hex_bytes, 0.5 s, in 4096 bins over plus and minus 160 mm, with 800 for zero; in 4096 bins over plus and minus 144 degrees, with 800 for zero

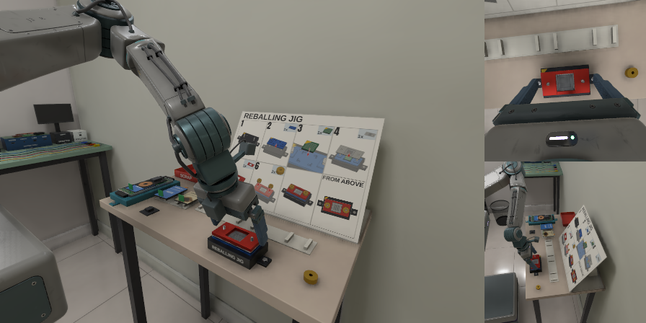R -9 264 423, 23 92 32, 81 0 -59, 110. Base. Camera 1118, 0 28 96, 100 0 0

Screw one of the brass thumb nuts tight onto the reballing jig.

88C9476D180A7C86B260F800800800
